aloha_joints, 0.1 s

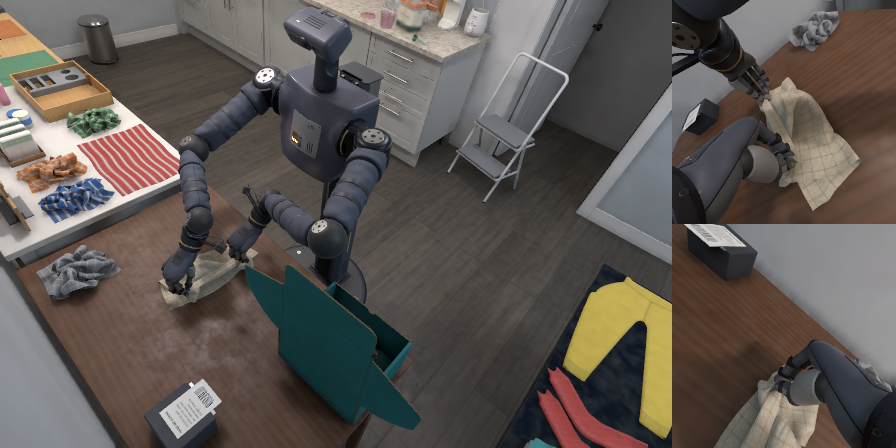R joints 62 9 -79 76 31 -67 64, 614 55 47, -1 6 -100, 99 14 0, 0, tips 14 44 124, 21 53 126, 6 51 125, -12 47 122, -28 49 110. L joints 82 26 -117 125 29 -80 114, 416 43 47, -1 -5 -100, -100 3 0, 0, tips 16 -41 124, 22 -52 126, 8 -51 125, -13 -47 122, -27 -49 109. Torso joints 705. Base. Camera 868 768 1057, -55 -44 -71, -70 71 11
[1.431, 0.458, -2.035, 2.185, 0.499, -1.392, 1.989, 0.00, 0.016, -0.041, 0.124, 0.022, -0.052, 0.126, 0.008, -0.051, 0.125, -0.013, -0.047, 0.122, -0.027, -0.049, 0.109, 1.085, 0.157, -1.371, 1.321, 0.542, -1.174, 1.109, 0.00, 0.014, 0.044, 0.124, 0.021, 0.053, 0.126, 0.006, 0.051, 0.125, -0.012, 0.047, 0.122, -0.028, 0.049, 0.110, 0.705, 0.000, 0.000, 0.000]

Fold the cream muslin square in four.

[1.408, 0.477, -2.054, 2.175, 0.460, -1.373, 1.989, 0.00, 0.022, -0.081, 0.100, 0.018, -0.028, 0.114, 0.005, -0.039, 0.119, -0.013, -0.047, 0.122, -0.027, -0.049, 0.109, 1.069, 0.135, -1.378, 1.288, 0.520, -1.152, 1.116, 0.00, 0.021, 0.083, 0.099, 0.019, 0.028, 0.113, 0.005, 0.039, 0.119, -0.012, 0.047, 0.122, -0.028, 0.050, 0.109, 0.705, 0.000, 0.000, 0.000]
